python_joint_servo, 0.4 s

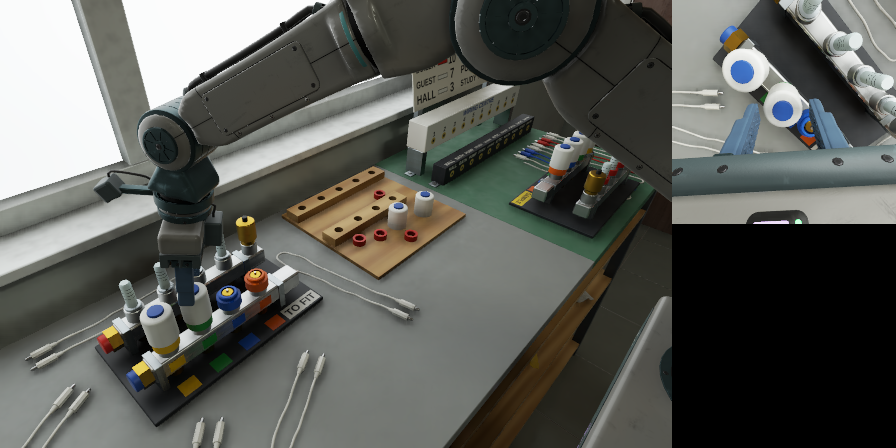R joints -26 51 4 68 1 53 -25, 649 331 156, 10 12 -99, 80 -61 1, 50. Torso joints 555. Base. Camera 189 502 571, 57 -58 -58, -71 -70 0
arm.servo_j([-0.457, 0.894, 0.066, 1.188, 0.009, 0.919, -0.431])
arm.gripper.move(0.050)
torso.move(0.555)
base.move(0.000, 0.000, 0.000)

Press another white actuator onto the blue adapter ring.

arm.servo_j([-0.360, 0.754, 0.048, 1.328, 0.027, 0.930, -0.436])
arm.gripper.move(0.054)
base.move(0.000, 0.000, -0.001)
